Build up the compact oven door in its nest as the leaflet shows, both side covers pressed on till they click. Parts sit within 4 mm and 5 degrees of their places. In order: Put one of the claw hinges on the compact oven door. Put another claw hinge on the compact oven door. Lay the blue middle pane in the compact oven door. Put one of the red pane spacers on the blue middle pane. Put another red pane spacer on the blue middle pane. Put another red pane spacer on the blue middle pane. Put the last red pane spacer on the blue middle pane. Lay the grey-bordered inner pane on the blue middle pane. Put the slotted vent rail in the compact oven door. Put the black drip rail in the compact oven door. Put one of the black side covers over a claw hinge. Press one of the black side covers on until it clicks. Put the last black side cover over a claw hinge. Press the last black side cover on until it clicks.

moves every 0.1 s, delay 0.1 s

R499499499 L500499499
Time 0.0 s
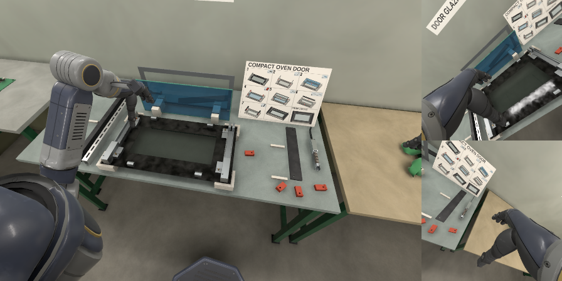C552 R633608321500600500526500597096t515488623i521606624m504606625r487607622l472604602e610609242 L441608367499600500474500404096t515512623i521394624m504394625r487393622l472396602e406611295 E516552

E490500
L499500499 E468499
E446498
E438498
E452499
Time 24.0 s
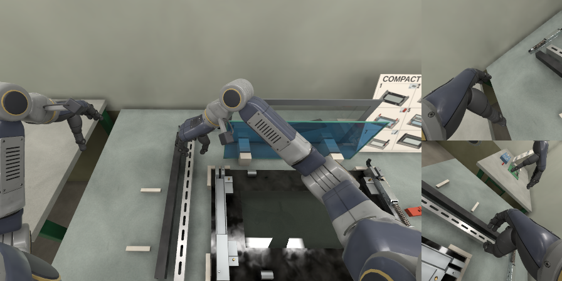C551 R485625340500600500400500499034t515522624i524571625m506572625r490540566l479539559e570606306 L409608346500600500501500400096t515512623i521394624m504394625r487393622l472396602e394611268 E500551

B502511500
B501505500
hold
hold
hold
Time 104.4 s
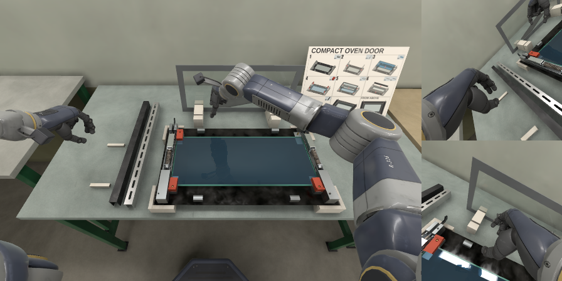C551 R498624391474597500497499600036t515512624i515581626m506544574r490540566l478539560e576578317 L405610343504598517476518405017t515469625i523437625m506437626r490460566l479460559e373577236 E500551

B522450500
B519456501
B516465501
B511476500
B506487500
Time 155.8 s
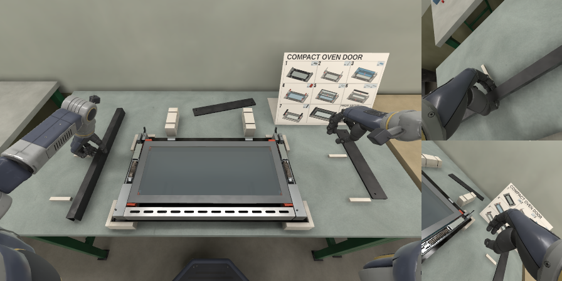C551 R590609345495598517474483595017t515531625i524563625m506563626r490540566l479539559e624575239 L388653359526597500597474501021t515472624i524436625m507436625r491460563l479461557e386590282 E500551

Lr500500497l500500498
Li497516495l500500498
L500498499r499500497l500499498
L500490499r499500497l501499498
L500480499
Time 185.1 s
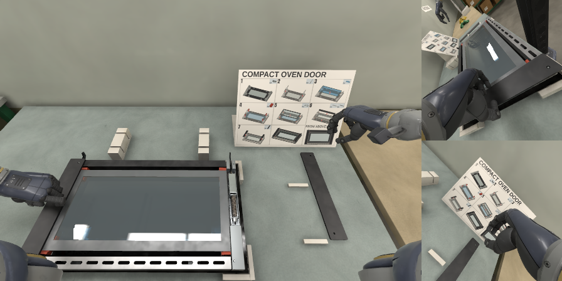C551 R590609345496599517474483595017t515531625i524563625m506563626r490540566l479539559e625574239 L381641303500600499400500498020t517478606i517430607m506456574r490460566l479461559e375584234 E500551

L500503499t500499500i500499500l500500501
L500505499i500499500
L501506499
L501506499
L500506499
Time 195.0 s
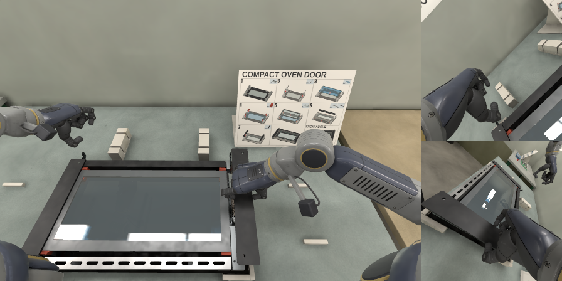C551 R519631305501600500400501500029t517517607i516578608m506545564r489543556l478542551e615590277 L406609345505599516475517405026t516482606i516424608m506456574r490460566l479461560e372568238 E500551

R496515498
R501509499
R501503499500499500500
hold
hold
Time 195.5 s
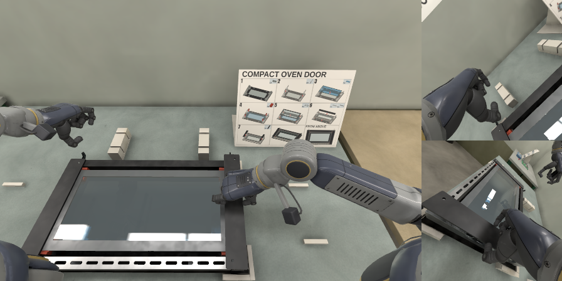C551 R515636304500600500400500499029t517517607i516578608m506545564r489543556l478542551e612594279 L406609345505599516475517405026t516482606i516424608m506456574r490460566l479461560e372568238 E500551

R501499499
hold
R502499499
R502499499
Rt499508497m500500499r500500499
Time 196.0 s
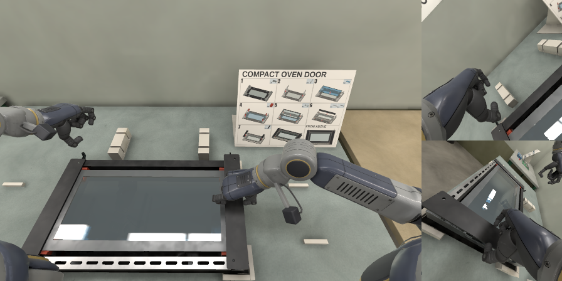C551 R515636304501600500400501499029t517517607i516578608m506545564r489543556l478542551e612593279 L406609345505599516475517405026t516482606i516424608m506456574r490460566l479461560e372568238 E500551

hold
hold
R502504500499499500500
R503508500498499500500
R502511500
R501511500500499500500
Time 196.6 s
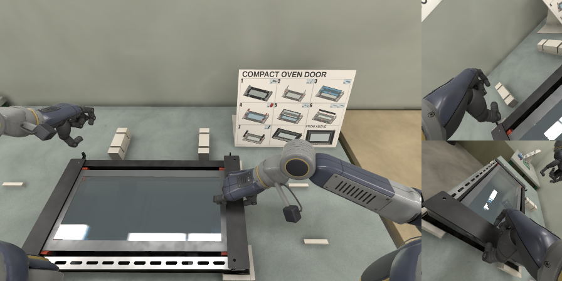C551 R516639304501600498400501498029t517518607i516578608m506545563r490543556l478542551e612595278 L406609345505599516475517405026t516482606i516424608m506456574r490460566l479461560e372568238 E500551

R501509499
R500506499
R500505499
R501505499
R500503499
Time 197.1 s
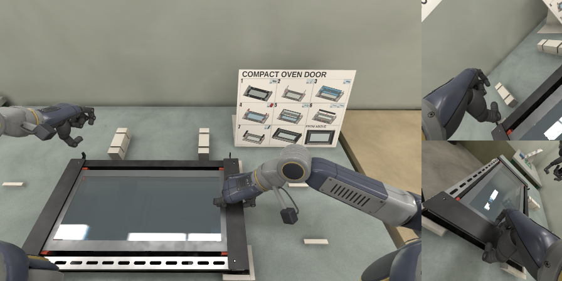C551 R516643304501600498400501497029t517518607i516578608m506545563r490543556l478542551e612596277 L406609345505599516475517405026t516482606i516424608m506456574r490460566l479461560e372568238 E500551

hold
hold
R500501499499500500500t499504499i501495499
Rt499500500i500499500
R500500499500500500500t500499500i500502502
R501499499t500497502i499503505
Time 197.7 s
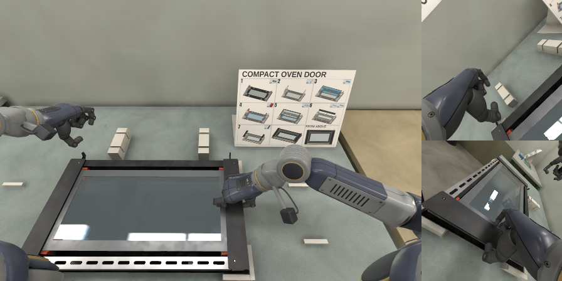C551 R516643304500600497400500498030t516517607i516578608m506545563r490543556l478542551e612596277 L406609345505599516475517405026t516482606i516424608m506456574r490460566l479461560e372568239 E500551

R501498499t499496503i499504506
R501496499t499496505i500501503m500499503r500499502l501499502
R500495499t499497503m500499507r500499504l500499503
R500495499i500500499m500498507r501497505l501498506
Rm500500506r500499506
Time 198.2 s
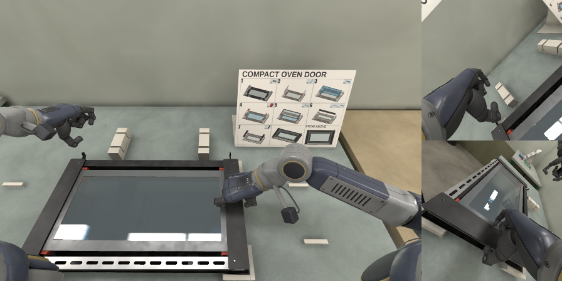C551 R516642304500600497400500498036t515512612i515581613m506543568r490542559l478541553e612596277 L406609345505599516475517405026t516482606i516424608m506456574r490460566l479461560e372568238 E500551

Rm500500505r500500504l500500503
Rr500501503l500500502
Rr500500502
Rt501504495i501496495r500499503l501499502
R501499499501501500500t502512494i502489495r500499502
R500499499502501500500t500503500i500497500
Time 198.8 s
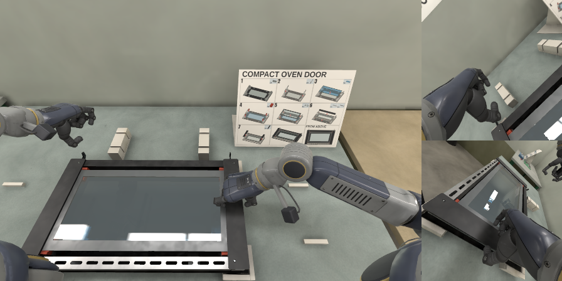C551 R516641304500600498400500498032t516514609i516579610m506543574r490540566l478539559e612596277 L406609345505599516475517405026t516482606i516424608m506456574r490460566l479461560e372568238 E500551

R500499499502501500500t500501498i500499499
Rt500503499i500496499
R501499499501501500500t500501498i500499498
Rt501504499i501496499
R500500499t500499499i500499499
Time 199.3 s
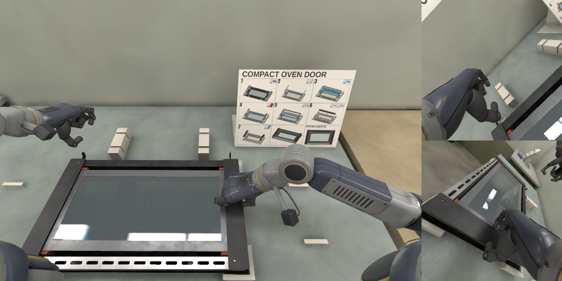C551 R516641304500600500400500499023t516520607i516573608m506543574r490540566l479539559e612596276 L406609345505599516475517405026t516482606i516424608m506456574r490460566l479461560e372568238 E500551

Rt500502499i501495499m500500499r500500499l500501499
R501501499t500501500i500499500m500500501r500501500l500501500
R501502499t500501500i500499500m500501500r500501500
R501504499t500504499i500496499m500500498r500500498l500500499
R501505499t500501500i500499500m500501500r500499500l500499500
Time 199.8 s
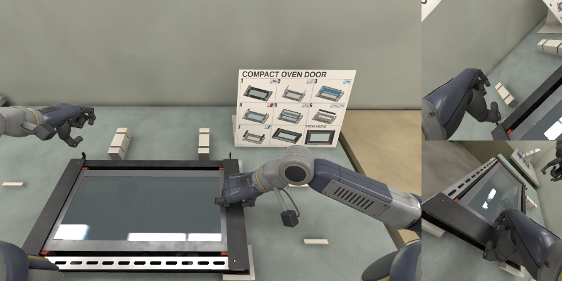C551 R516642304500600500400500500020t517522606i517570607m506543574r490541566l478540559e612596276 L406609345505599516475517405026t516482606i516424608m506456574r490460566l479461560e372568238 E500551

R500506499i500501501m500500501
R500506499r500500501l501500501
R501507499
R501509499i499503502
R501511499i499504502
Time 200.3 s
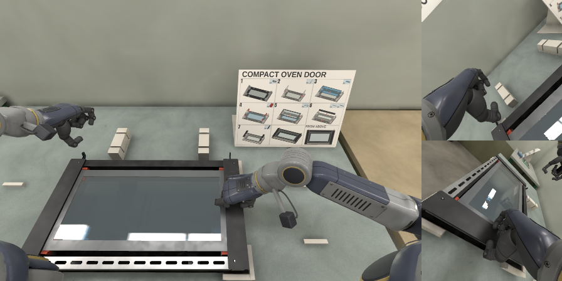C551 R515644304500600500400500500018t517523605i517568606m506544574r490540566l479539559e612597276 L406609345505599516475517405026t516482606i516424608m506456574r490460566l479461560e372568239 E500551

R500512499i499504503
R500513499t501500502i499505503
R500513499t501500503i499505504
Rt500499502i499502502
Rt501502502i500498502m500500498r500500499l500500499
Rt501504501i501496501m500500497r500500497l500500497
Rt501506500i501495500m500500497
